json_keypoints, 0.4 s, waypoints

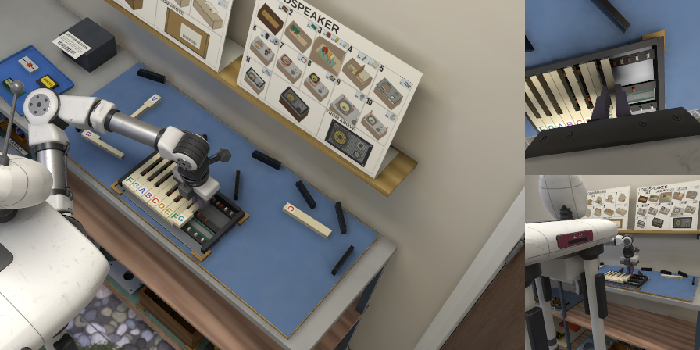R 598 -72 62, 11 0 -99, 0 -100 0, 11. Base. Camera -78 -715 1480, 48 33 -81, 65 -76 7
{"arm": {"points": [584.9, -71.4, 181.6, 597.6, -56.1, 62.2, 597.8, -87.3, 62.3]}, "base": [0.0, 0.0, 0.000]}

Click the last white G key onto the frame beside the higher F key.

{"arm": {"points": [584.8, -71.3, 165.9, 597.6, -61.5, 46.5, 597.6, -81.8, 46.6]}, "base": [0.0, -0.2, 0.000]}
